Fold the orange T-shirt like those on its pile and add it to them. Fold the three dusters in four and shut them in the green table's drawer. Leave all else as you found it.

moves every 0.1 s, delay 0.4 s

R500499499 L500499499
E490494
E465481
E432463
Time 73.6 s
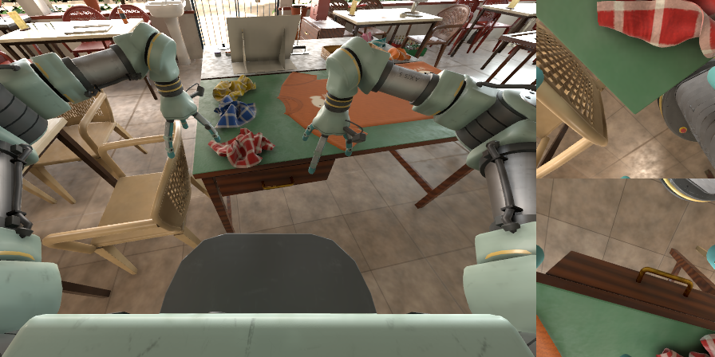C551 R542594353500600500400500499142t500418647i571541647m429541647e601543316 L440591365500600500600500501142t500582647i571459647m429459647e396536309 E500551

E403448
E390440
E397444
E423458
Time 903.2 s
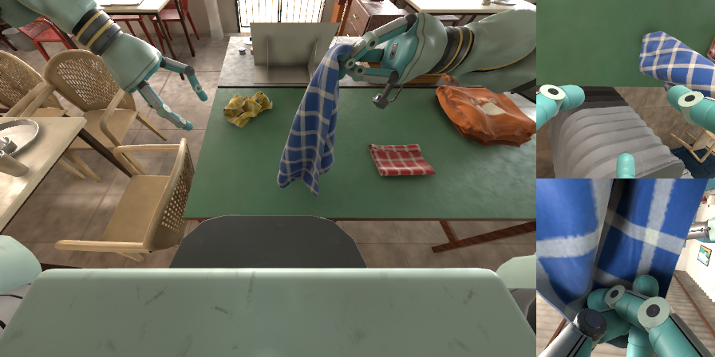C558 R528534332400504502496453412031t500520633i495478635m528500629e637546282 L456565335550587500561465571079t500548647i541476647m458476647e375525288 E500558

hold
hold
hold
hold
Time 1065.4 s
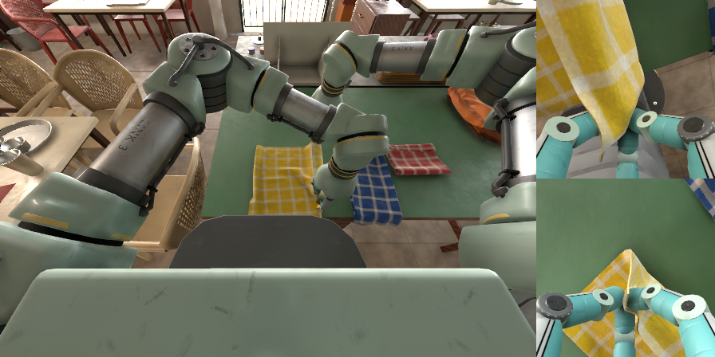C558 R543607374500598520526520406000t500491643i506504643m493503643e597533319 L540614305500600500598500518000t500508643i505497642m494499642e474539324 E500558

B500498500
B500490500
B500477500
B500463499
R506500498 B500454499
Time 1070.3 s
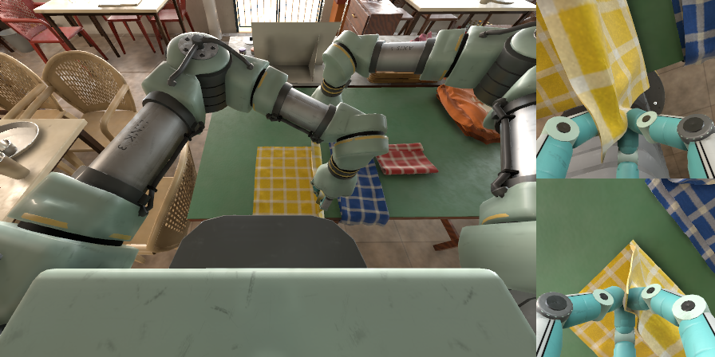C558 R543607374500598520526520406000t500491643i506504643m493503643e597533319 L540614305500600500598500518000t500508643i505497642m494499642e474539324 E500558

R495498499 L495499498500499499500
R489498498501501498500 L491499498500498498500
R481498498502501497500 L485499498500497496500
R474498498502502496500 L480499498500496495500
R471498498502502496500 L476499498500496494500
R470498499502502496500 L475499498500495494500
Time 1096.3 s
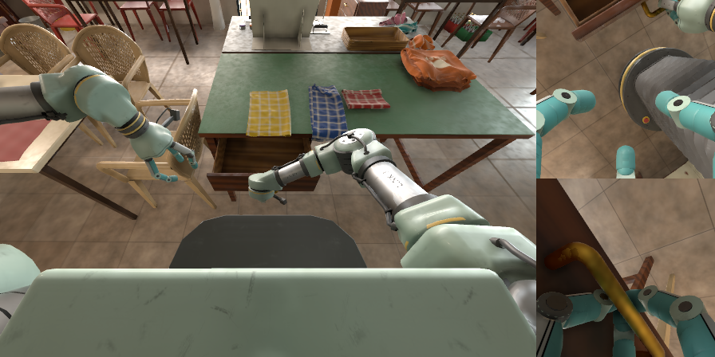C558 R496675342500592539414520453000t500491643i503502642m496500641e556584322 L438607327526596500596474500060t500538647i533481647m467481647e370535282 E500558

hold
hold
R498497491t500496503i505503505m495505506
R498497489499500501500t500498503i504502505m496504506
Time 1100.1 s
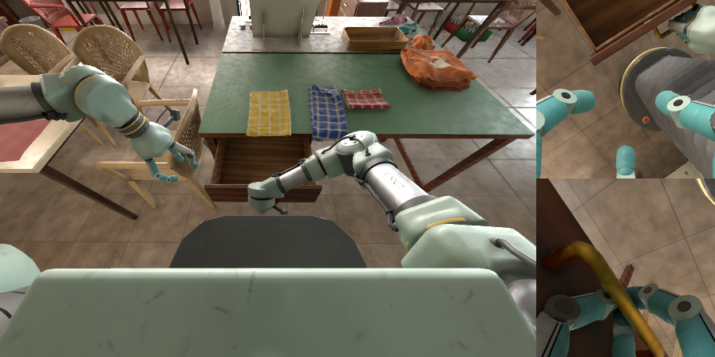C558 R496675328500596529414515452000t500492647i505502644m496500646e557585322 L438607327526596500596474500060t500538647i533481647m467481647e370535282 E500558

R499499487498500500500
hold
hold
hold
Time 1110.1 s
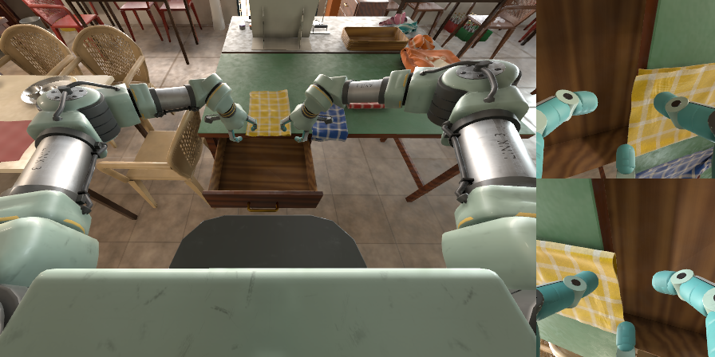C558 R526626387480591537445521419053t500465647i530517647m470518647e589547323 L476626387520591538444479580056t500536647i531482647m469482647e411557320 E500558

R492529514506500503500 L509528515506500497500t500499500i499501500m501501500
R492528514507500503500t500502499i498499499m502499499 L509527515506500496500t500498499i498501499
R493523513507500503500t500501500i499499500m501499500 L508523514507500496500m501501500
R495519513507500503500t500501500i498499500m502499500 L506519514507500497500
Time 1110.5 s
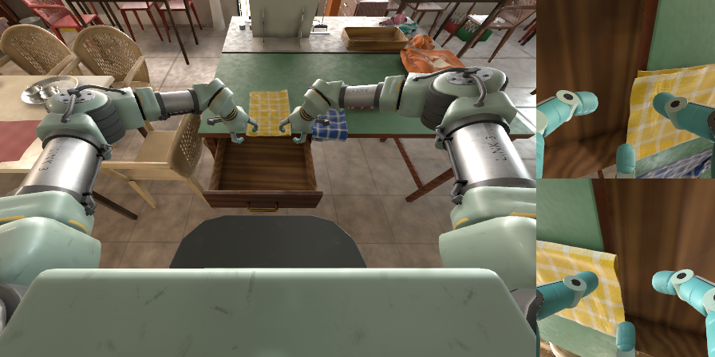C558 R525631389479589539445522420053t500465647i530517647m470518647e588550324 L477630389521589540444477580054t500535647i531482647m469483647e413559321 E500558

R496513513506500503500i499500500m500499500 L504513514507500497500m501500500
R498508513506500503500m499500500 L503508513506500497500m501500500
R499504513m499500500 L501504513
R500501512i501500500 L500501513
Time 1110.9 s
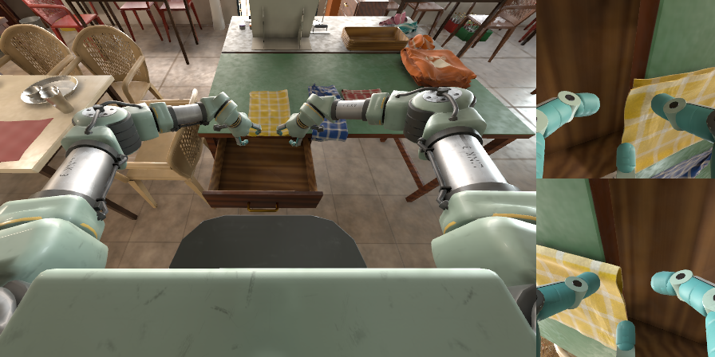C558 R522640394475586545444526421050t500467646i529517647m471517647e585559324 L480639395524586546443474578051t500533646i529483646m470483647e417567320 E500558

R500499512 L500499513
R500499511 L501499511
R499498509 L501499509
R500498507 L500499506
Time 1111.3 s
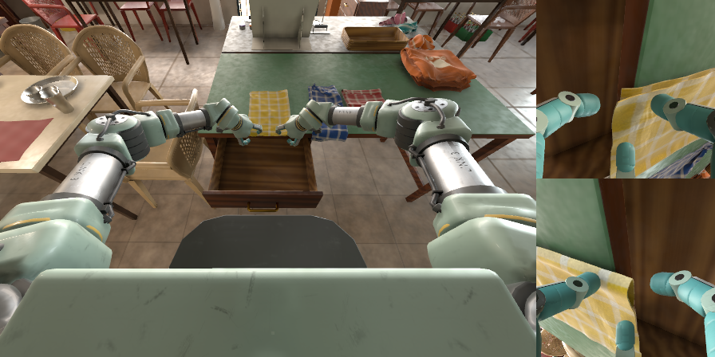C558 R521643399473582550444528423050t500467647i528517647m471516647e583564324 L481642400527582550443472577050t500533646i529483646m471483647e419572320 E500558

L500499503
hold
L500498499
hold
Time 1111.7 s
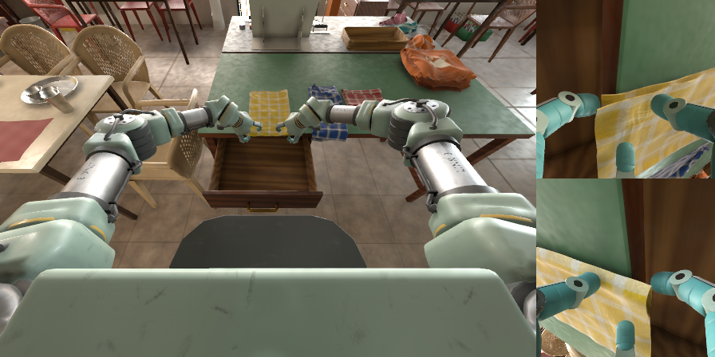C558 R521643403473582550443529423050t500467647i529517647m471516647e580566324 L481643404527582551442471577050t500533646i529483646m471483647e422573321 E500558

hold
R499501498 L501500499
R498503499 L501503499
R498504499 L502504499
R499503499
R500501497 L500500498
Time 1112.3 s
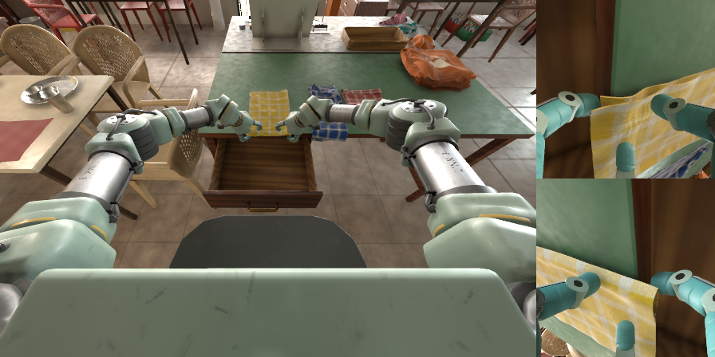C558 R521643404473582550443529423050t500467647i529517647m471516647e579566325 L481643405527582551443471577050t500533646i529483646m471483647e424573321 E500558

R500500495 L500499496
R500499493 L500499493
R500498491e501498500 L500499491
R500498490e502497500 L500498490
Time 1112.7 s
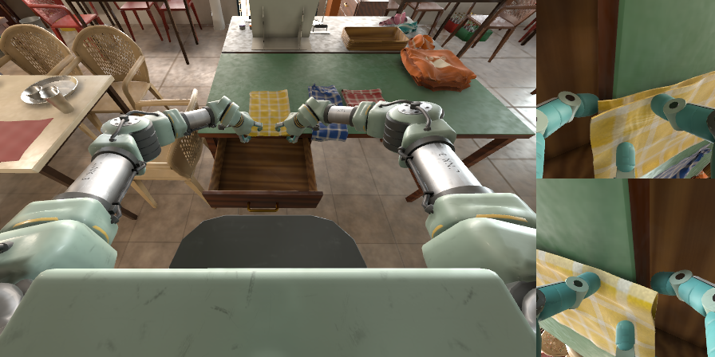C558 R521644405473582550444529423050t500467647i529517647m471516647e578567325 L482644405527582551442471577050t500533646i529483646m471483647e425574321 E500558

R499498489 L500498489
R500498491 L500498491
hold
hold
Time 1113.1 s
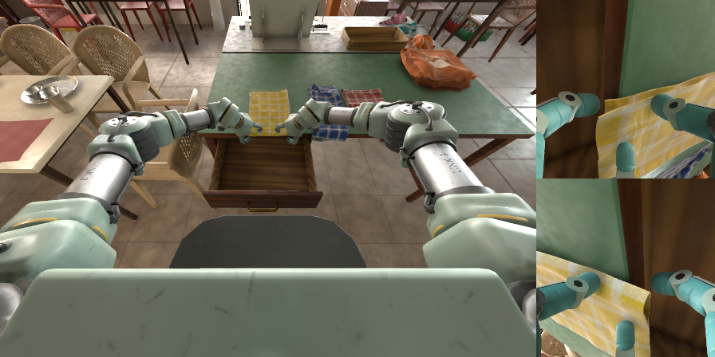C558 R521645403473582550443529423050t500467647i529517647m471516647e579567325 L482644403527582551442471577050t500533646i529483646m471483647e423574321 E500558

hold
hold
R500497503 L500497503
R500496507 L500496507
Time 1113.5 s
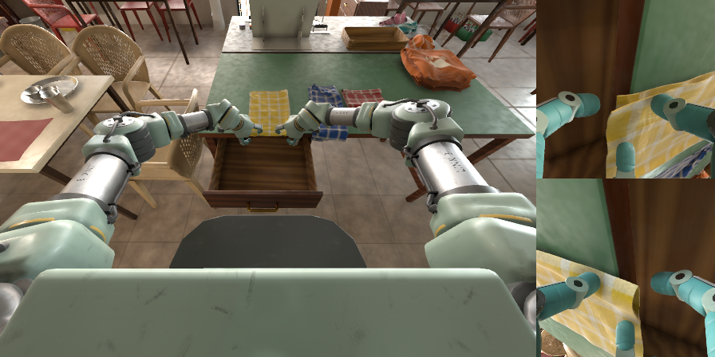C558 R521644401473582550443529423050t500467647i529517647m471516647e581565324 L482644401527582551442471577050t500533646i529483646m471483647e421574320 E500558

R499495509 L500495510
R500497508 L500496508
R499498505 L501498505
R500500502 L500500502
R500502500 L500502500
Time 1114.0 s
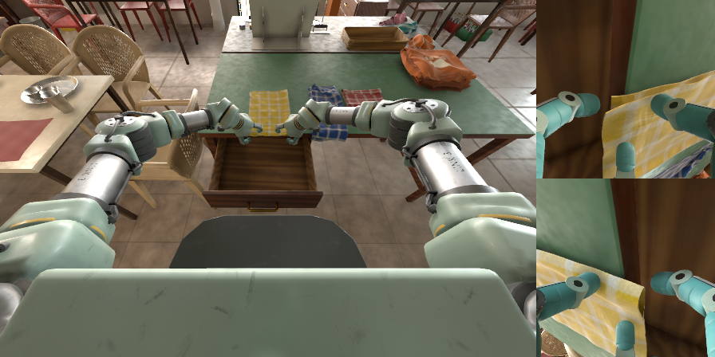C558 R521644403473582550443529423050t500467647i529517647m471516647e580565325 L482644403527582551442471577050t500533646i529483646m471483647e422574321 E500558

R500504499 L500504499
hold
hold
hold
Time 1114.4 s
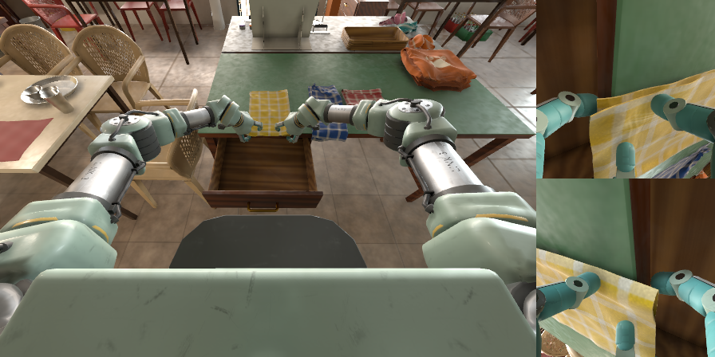C558 R521644405473582550443529423050t500467647i529517647m471516647e578566325 L482644405527582551443471577050t500533646i529483646m471483647e424574321 E500558

hold
Rm501501500
R500499497 L500499497
R500499494 L500499495
R500499492 L499499493m501500500
R500499490 L499499491m502501500
R500499490m501502500 L499499490t500496499i495503498m506503498
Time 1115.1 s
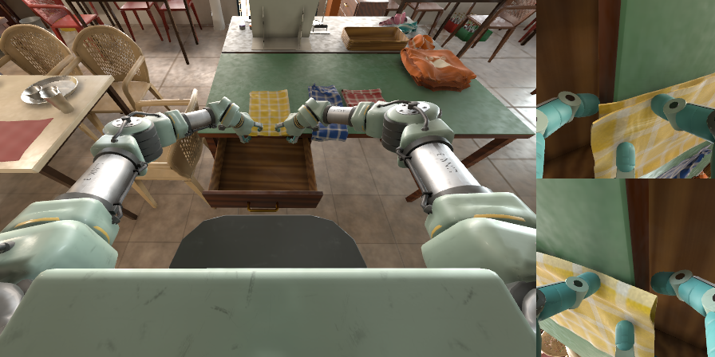C558 R521645405473582550443529423050t500467647i529517647m471516647e577567325 L482645405527582551442471577050t500533646i529483646m471483647e425575321 E500558

R500499490 L500499490t500492498i490506497m511506496
R500499492 L500499492t500491498i489507497m512506496
Rm502502500 Lt500495499i493504499m508504498
Rm501500500 Lt500498500i498501500m503501500
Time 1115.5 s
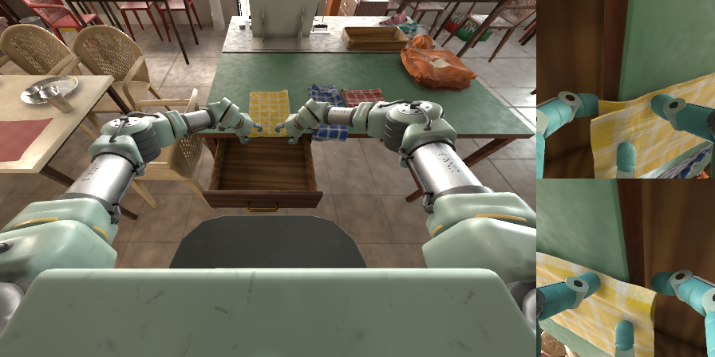C558 R521645404473582550443529423050t500467647i529517647m471516647e579567325 L482645404527582551442471577050t500533646i529483646m471484647e424575321 E500558

Rm500499500 Li501499501m500499501
Lt500500501i503498502m499499502
Lt500501501m498499502
Li503499501
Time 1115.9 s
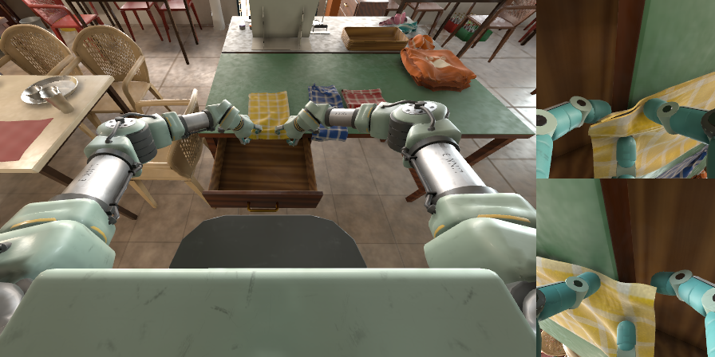C558 R521645401473582550443529423050t500467647i529517647m471518647e580566324 L482645402527582551443471577030t500526644i519489643m480489644e422575320 E500558

Lm498499501
Li501499501
Rt500504499i494497499m505497499 Lt500501501i501499501m498498501
R500498498t500513496i484491494m516491494 L500499499t500502501i502498501m497497501
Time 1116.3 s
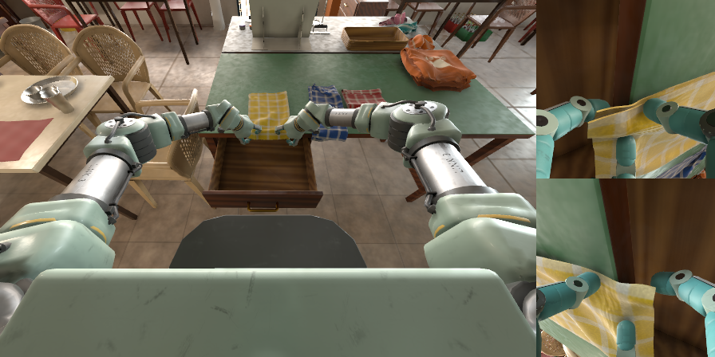C558 R521645401473582550444529423050t500467647i529517647m471517647e580566325 L482645402527582551443471577032t500526645i521488645m480489645e422575320 E500558

R500497498t500523491i472484486m527484486 L500498499m497498501
R500497498t500529486i466480478m534480478 L500497499m497498501
R499496498t500523488m526485482 Lt500498500i496503499m503502500
Rt500510497i487494494m513494494 L500496498t500490497i486508495m513508495
R500496498t500504501i493498500m507498500 L500496498t500480491i475515486m525515486
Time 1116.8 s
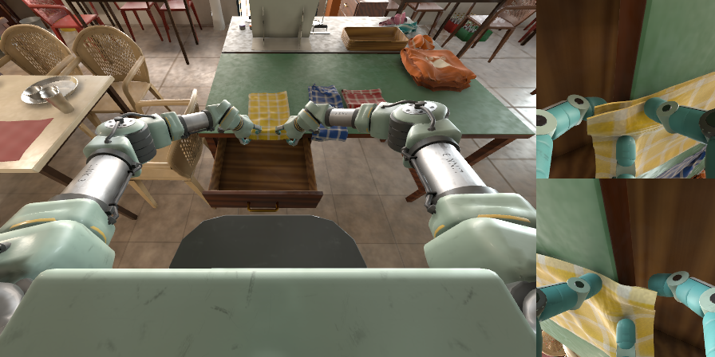C558 R521645401473582550444529423040t500471646i523514646m476514645e580566325 L482645402527582551443471577036t500527646i523487646m479488645e422575320 E500558

R500496498t500500502i498501502m502501502 L500496498t500471485i467519476m533520476
R500496498t500503501i496500502m504500502 L500496498t500476487i473515480m527515480e504496502
R500496498i496500502m504500502 L500496498t500486493i480510487m519508488
R500496498t500502501i497500501m503500501 L500496498t500486493i478512485m520506487
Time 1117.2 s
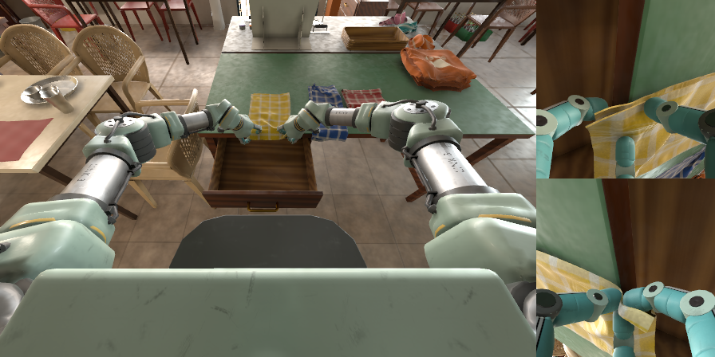C558 R521645401473582550444529423002t500489640i507502638m492502638e580566324 L482644402527582551443471577031t500525646i520488645m480488645e422574320 E500558

R500497498t500498502i502502502m499502502 L501496498i478512485m520506487
R500496497t500496502i505503502m496503502 L500496497t500482489i475514481m524508483
Rt500495502i506504503m494504503 L500496497t500483491i476513484m522507486
R500496497t500500501i500500501m500500501 Lt500482489i475514482m524508484
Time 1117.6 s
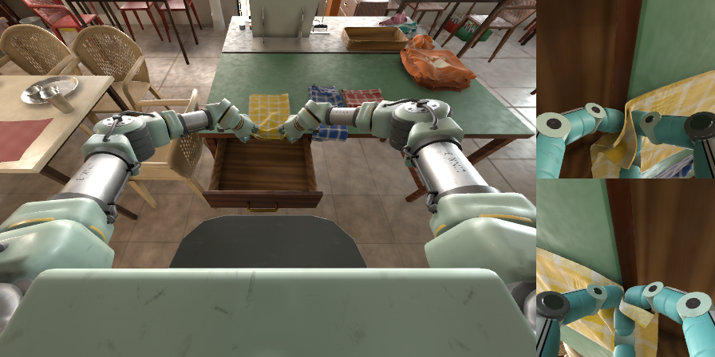C558 R521644401473582550444529423003t500489643i508504643m491504643e581565324 L481644402527582551442471577001t500509640i508496639m493501638e421573321 E500558

R500496498t500506497i492496496m508496496 L500496498
Rt500501501i500500501m500500501 Lt500483490i476513483m522507485
Lt500486492i479512486m519506488
Rt500496502 Lt500487493i481511488m518505489
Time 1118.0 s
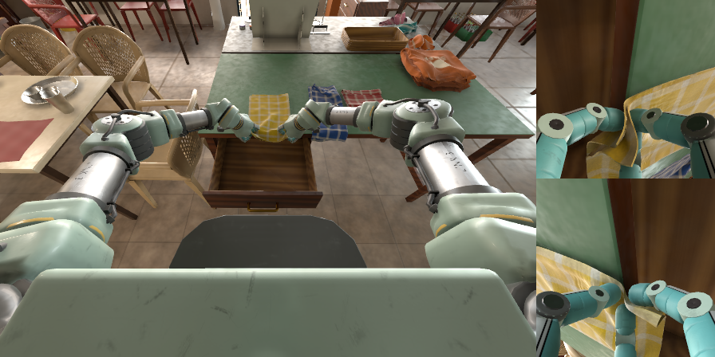C558 R521644401473582550443529423011t500486646i512506645m488507645e581565324 L482643401527582551442471577001t500509642i508496641m493502640e421573321 E500558

Rt500499500i501501501m499501501 Lt500485490i478513484m521507486
Rt500505498i494497497m506497497 L500498498t500478485i471516476m527510478
R499498498t500504500i497498500m503498500 Li471517475m528511477
Rt500505498i493496497m507496497 L500497498t500477484i470517474m528511476
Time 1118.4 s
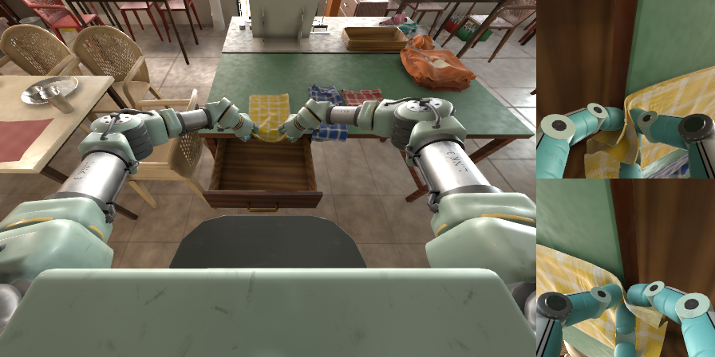C558 R521643401473582550443529423009t500487646i511506646m489506646e581565324 L482643401527582551442471577001t500509643i508496643m493501642e421572321 E500558

Rt500514492i482489488m518490488 Lm529511476
R500498498t500524484i470483474m530483474
Rt500525483i468482471m531483472
Rt500526482i467481470m532484471
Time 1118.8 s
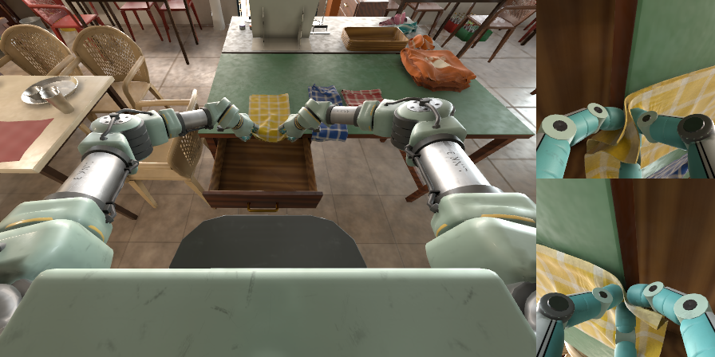C558 R521643401473582550443529423005t500489646i509505646m491505646e581565324 L482643401527582551442471577000t500509643i508496643m493501642e421572321 E500558

Ri467481469
hold
hold
R500495498m531485471 L500495498
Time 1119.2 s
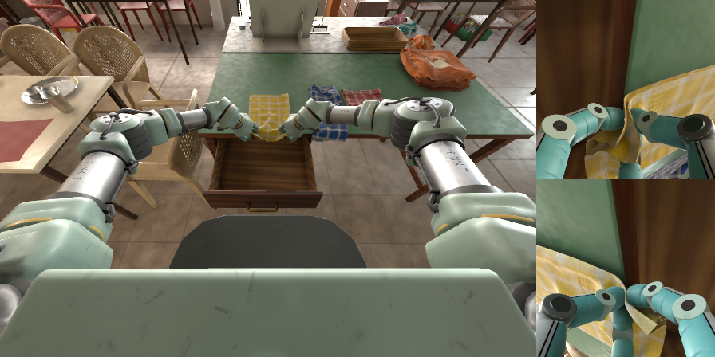C558 R520643401473582550444529423000t500492644i508505645m494500644e581564324 L482642401527582551442471577000t500509643i508496643m493501642e421572321 E500558

R500491498 L500491498
R500484498499500500500 L500484499499500501500
R500478499 L500479499
R500473500498500499500 L500474500498500501500
R500471501 L499472499498500501500
R500469501498500499500 L499468500498500501500
R500466502498499499500e495476504 L499466500498501501500
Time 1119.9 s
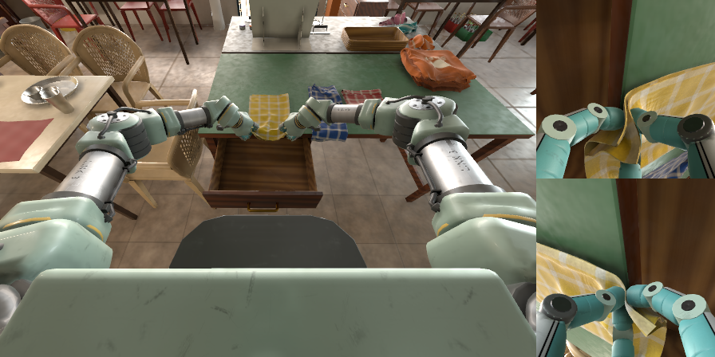C558 R521641401473582550444529423000t500492644i508505645m494501644e582563324 L482641401527582551443471577000t500509643i508496643m493501642e420571321 E500558

R500462503497499498500e493475504 L499462502497501502500
R499459504497498498500 L499459504497502502500
R499456505496498498500 L499456506496502502500
R499453506496497498500 L499453507496503502500
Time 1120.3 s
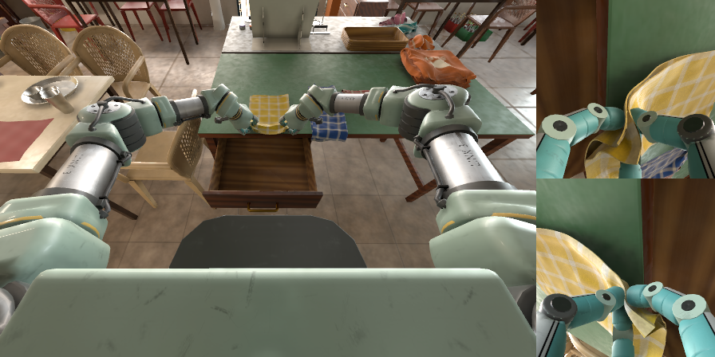C558 R521632401473583549444528422000t500492644i508505645m494501644e582557325 L481632401526583549443472577000t500509643i508496643m493501642e419565322 E500558

R499451507496497498500 L499451507496503502500
R499451506496497498500 L499450506497503502500
R499451505497497498500 L499451505497503502500
R499452503497497498500 L499452503497503502500
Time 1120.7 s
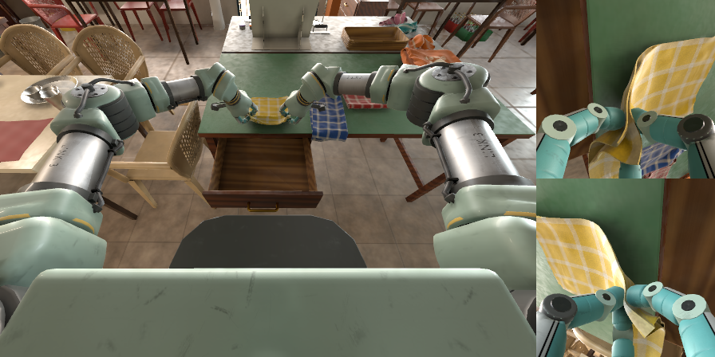C558 R521620403474585545446526420000t500492644i508505645m494501644e581548326 L481620403525585546445474579000t500509643i508496643m493501642e420556323 E500558

R499453501497498498500 L499454502497502502500
R499454500497498498500 L499454500497502502500
R498454499497498498500 L499454499497502502500
R499453498497498498500 L499453498497502502500
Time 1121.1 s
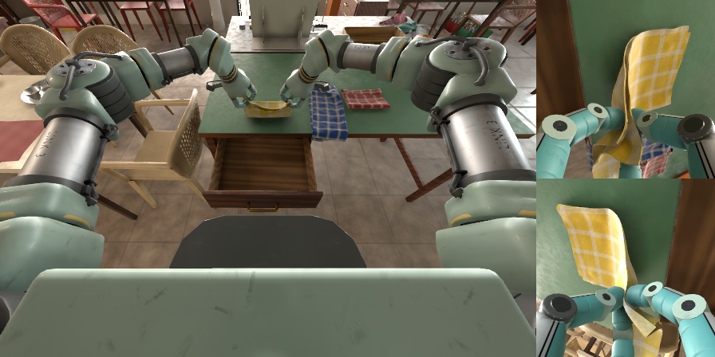C558 R520605405475588541449524417000t500492644i508505645m494501644e578540326 L480604405524588541448476582000t500509643i508496643m493501642e423547324 E500558

R499453498497498498500 L499453497497502502500
R499454497498498498500 L499454497
R499457497498498498500 L499457497498502502500
R499462497498498498500 L499462497498502502500
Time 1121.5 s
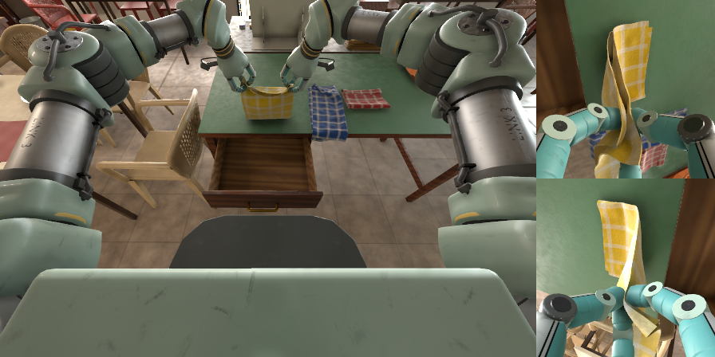C558 R520590406476590537452522415000t500492644i508505645m494500644e575531326 L480590406523590538451478584000t500509643i508496643m493501642e426537325 E500558

R499471497497498498500 L499470497497502502500
R499479496 L499479496497502502500
R498488493498498499500 L498488494498502501500
R498494490499498499500 L498494490499503501500
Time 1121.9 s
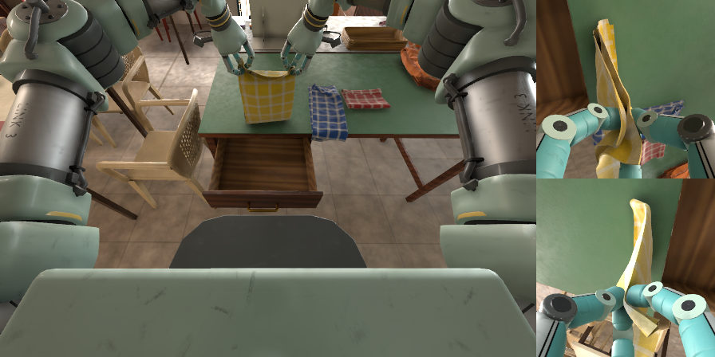C558 R520575406477591534454520414000t500492644i508505645m494500644e570523325 L480575406522591534453479586000t500508643i508496643m493501642e431528324 E500558

R498498484499497499500 L498497483499503501500
R498499478499497499500 L498499477499503501500
R499499472499497499500 L498500472499503501500
R499499468499497499500 L497500468499503501500
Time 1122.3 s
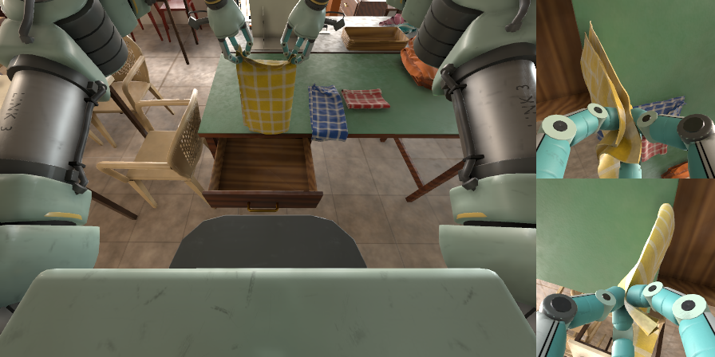C558 R519568405478592531456519412000t500492644i508505645m494500644e565520324 L479567405521593531455481587000t500508643i508496643m493501642e435524324 E500558

R499500465499497499500 L497500466499503501500
R498501464499496499500 L497500465499503501500
R498501465498496499500 L498501465498504501500
R498501467498496499500 L498502467498504501500
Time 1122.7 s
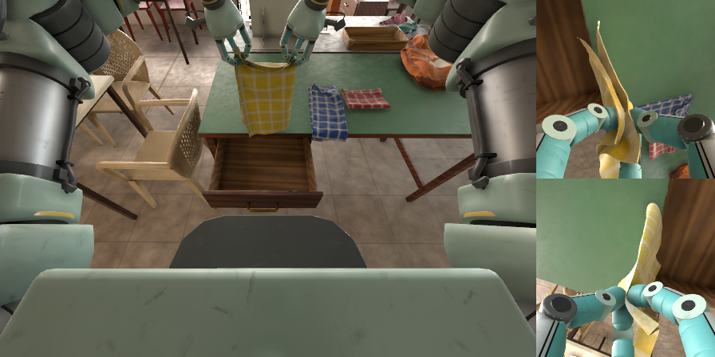C558 R518567400478593529459518411000t500492644i508505645m494500644e570517323 L479567399521593529458482589000t500508643i508496643m493501642e429522322 E500558

R498503468498496499500 L498503468498504501500
R498505468498495499500 L498505468498505501500
R498508468499495499500 L498508468498505501500
R498510467499495499500 L498510467498505501500
